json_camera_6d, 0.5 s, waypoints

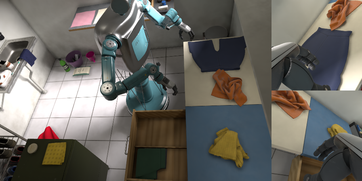R 221 1 1378, 17 53 83, 84 36 -40, 48, tips 16 20 124, 21 84 127, 4 81 125. L 386 -400 1614, 24 56 80, -88 -22 42, 53, tips 15 -17 124, 21 -88 126, 4 -82 125. Base. Camera 2121, -24 -56 -79
{"right": {"position": [0.221, 0.001, 1.378], "rotation": [0.509, -0.769, 0.386, 0.843, 0.356, -0.402], "gripper": 0.048, "thumb": [0.016, 0.020, 0.124], "index": [0.021, 0.084, 0.127], "middle": [0.004, 0.081, 0.125]}, "left": {"position": [0.386, -0.400, 1.614], "rotation": [-0.411, 0.799, -0.438, -0.880, -0.223, 0.419], "gripper": 0.053, "thumb": [0.015, -0.017, 0.124], "index": [0.021, -0.088, 0.126], "middle": [0.004, -0.082, 0.125]}, "base": [0.000, 0.000, 0.000]}

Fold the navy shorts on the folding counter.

{"right": {"position": [0.272, -0.066, 1.422], "rotation": [0.455, -0.786, 0.418, 0.866, 0.282, -0.413], "gripper": 0.053, "thumb": [0.016, 0.013, 0.124], "index": [0.021, 0.083, 0.126], "middle": [0.004, 0.080, 0.125]}, "left": {"position": [0.372, -0.386, 1.614], "rotation": [-0.412, 0.798, -0.439, -0.880, -0.224, 0.419], "gripper": 0.052, "thumb": [0.015, -0.014, 0.124], "index": [0.021, -0.081, 0.125], "middle": [0.004, -0.081, 0.125]}, "base": [0.000, 0.000, 0.000]}
